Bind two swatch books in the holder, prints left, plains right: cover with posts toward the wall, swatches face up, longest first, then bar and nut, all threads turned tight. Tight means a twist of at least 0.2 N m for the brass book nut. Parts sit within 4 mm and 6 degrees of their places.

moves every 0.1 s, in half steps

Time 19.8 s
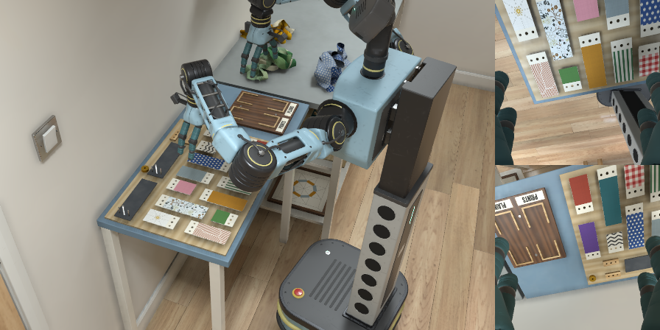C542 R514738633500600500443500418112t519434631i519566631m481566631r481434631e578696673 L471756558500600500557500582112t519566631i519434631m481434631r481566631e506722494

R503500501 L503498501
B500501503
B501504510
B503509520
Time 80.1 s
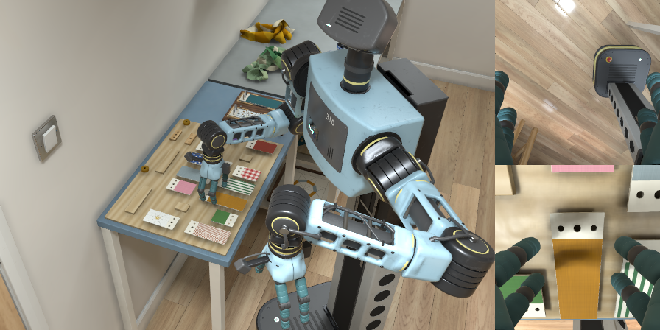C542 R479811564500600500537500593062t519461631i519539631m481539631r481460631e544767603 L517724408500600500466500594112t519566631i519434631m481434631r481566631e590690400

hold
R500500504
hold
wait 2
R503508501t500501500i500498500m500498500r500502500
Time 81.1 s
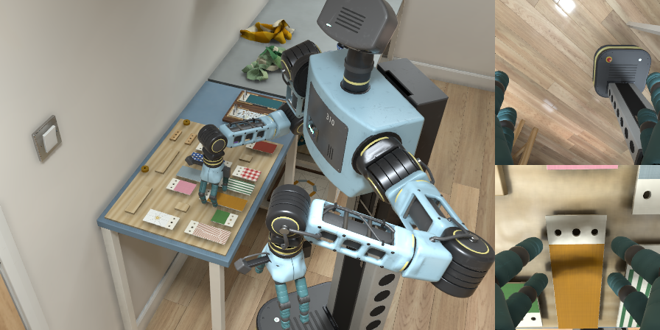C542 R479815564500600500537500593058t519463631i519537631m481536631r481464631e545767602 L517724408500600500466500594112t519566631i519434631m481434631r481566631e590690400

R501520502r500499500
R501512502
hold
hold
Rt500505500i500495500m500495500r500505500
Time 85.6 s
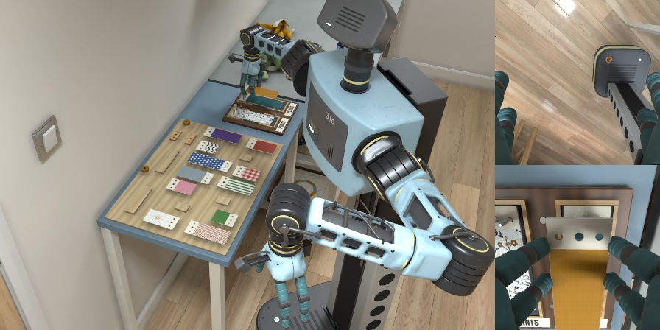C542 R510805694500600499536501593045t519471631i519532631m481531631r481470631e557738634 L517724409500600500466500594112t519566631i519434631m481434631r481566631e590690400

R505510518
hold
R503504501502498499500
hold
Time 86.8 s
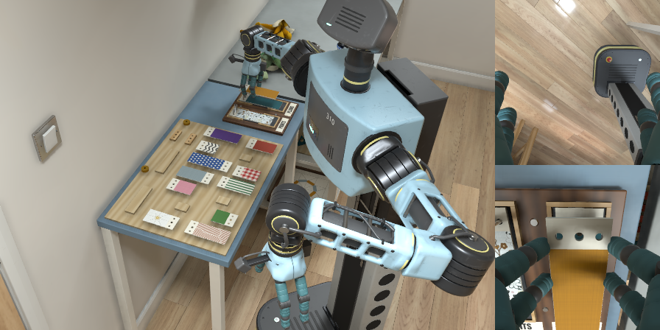C542 R511806695500600500535500594045t519471631i519532631m481531631r481470631e555738635 L517724409500600500466500594112t519566631i519434631m481434631r481566631e590690400

hold
R502502499
R502506499502500499500
R502510499
R502514499
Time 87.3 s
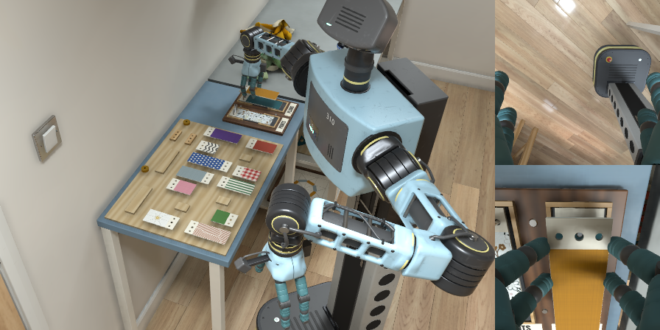C542 R511807695501600501535499594045t519471631i519532631m481531631r481470631e555739635 L517724409500600500466500594112t519566631i519434631m481434631r481566631e590690400

hold
hold
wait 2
R500506500
R500512500
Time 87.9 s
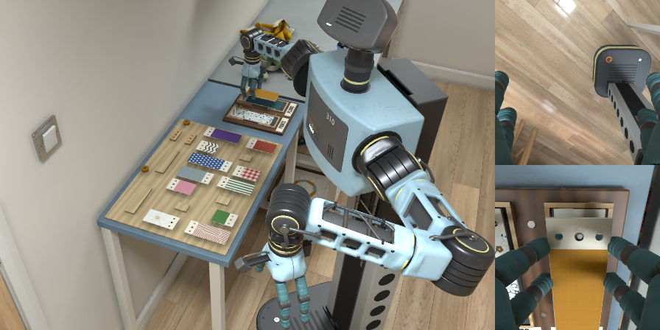C542 R511809695501600501535499594045t519471631i519532631m481531631r481470631e555739634 L517724409500600500466500594112t519566631i519434631m481434631r481566631e590690400

R500524500
R502530499
R503530501
R502522499t500509498i500484496m500484496r500514497
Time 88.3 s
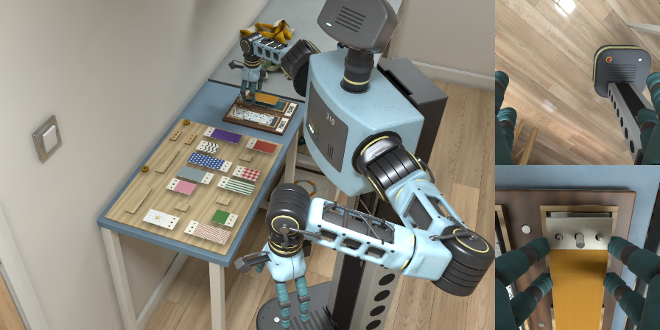C542 R511813695501600501535499594045t519471631i519532631m481531631r481470631e553740634 L517724409500600500466500594112t519566631i519434631m481434631r481566631e590690400

Rt500503499i500494499m500495499r500505499
R500504500t500499500i500501500m500501500r500499500
Rt500497500i500503500m500503500r500497500
Rt500495500i500505500m500505500r500495500
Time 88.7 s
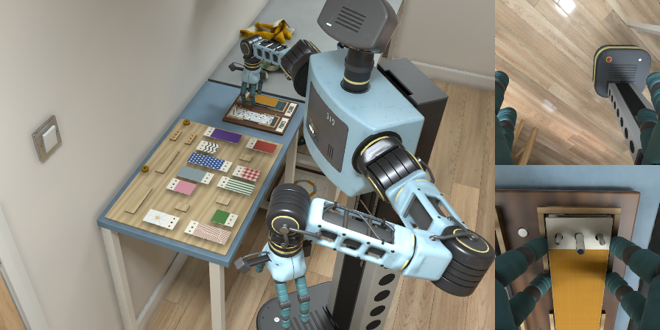C542 R511815696501600501535499594050t519469630i519534631m481533631r481468631e552741634 L517724409500600500466500594112t519566631i519434631m481434631r481566631e590690400

Rt500494500i500505500m500505500r500494500
Ri500503500m500503500r500496500
Ri500501500m500501500
Ri500499500
Rt500500501
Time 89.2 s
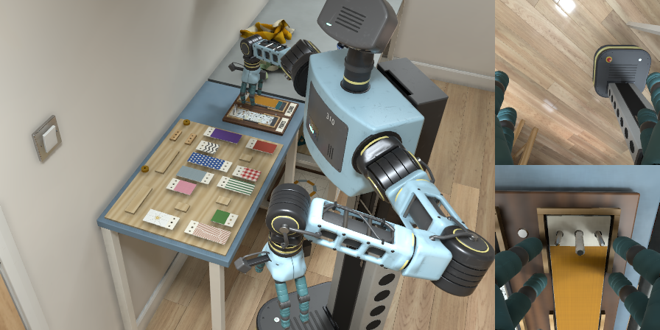C542 R511815696501600501535499594059t519463631i519537631m481537631r481463631e552741634 L517724409500600500466500594112t519566631i519434631m481434631r481566631e590690400

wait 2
R502490499
R502480499t500498500i500502500m500502500r500497500
R500460496
R495444487m500502500
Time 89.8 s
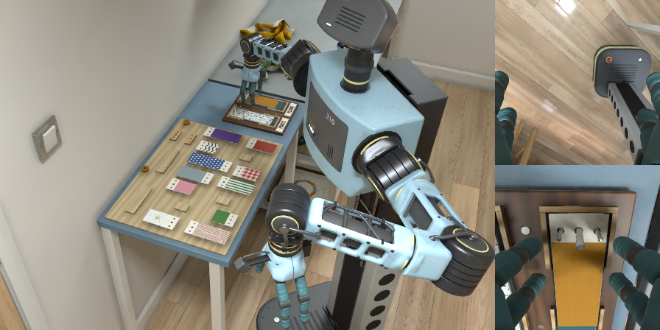C542 R511812695501600501535499594061t519462631i519538631m481538631r481461631e553740634 L517724409500600500466500594112t519566631i519434631m481434631r481566631e590690400

R484440468t500499500
R472448447i500501500e532494495
R453464418498502501500
R439482394
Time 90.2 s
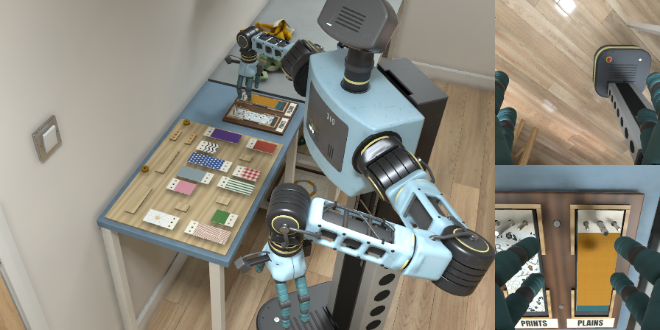C542 R506803688501600502535498594062t519461631i519539631m481539631r481460631e559739633 L517724409500600500466500594112t519566631i519434631m481434631r481566631e590689400

R427492373
R422498365497502499500
R419500359
R420502361497502502500e480526486
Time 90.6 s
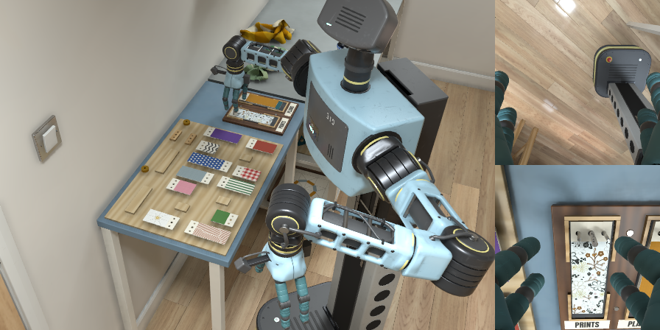C542 R494802667501600502536498593062t519461631i519539631m481539631r481460631e560744629 L517724408500600500466500594112t519566631i519434631m481434631r481566631e590689400

R426510372497502502500
R436520389497502502500
R453534414497502502500
R468542440
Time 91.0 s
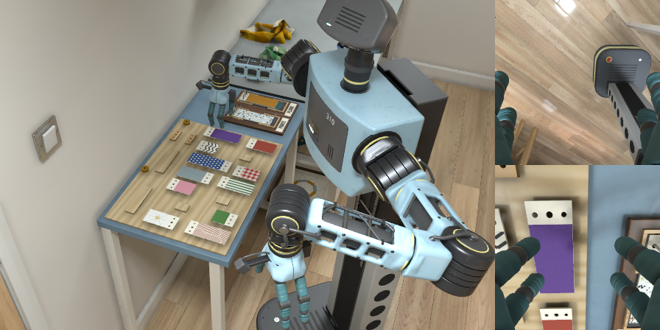C542 R482805648500600501537499593062t519461631i519539631m481539631r481460631e556748627 L517724408500600500466500594112t519566631i519434631m481434631r481566631e590689400

R483540466
R492530486
hold
R502506499
